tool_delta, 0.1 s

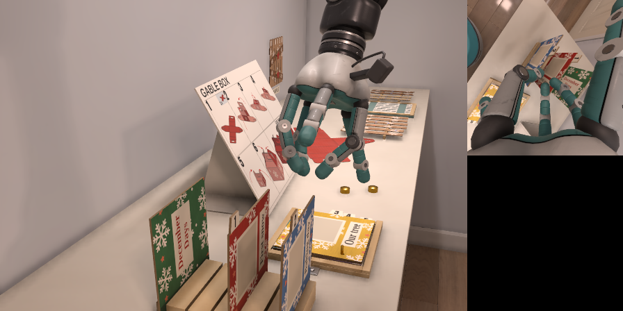R 98 220 597, -29 87 -39, -82 -1 57, 16, tips 0 -16 147, 113 -37 129, 10 13 147, -9 13 147, -112 -36 130. Camera 1244, -1 32 95, 100 2 0

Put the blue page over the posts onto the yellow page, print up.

R525494514498496483499t500500500i500500500m500500500r500500500l500500500
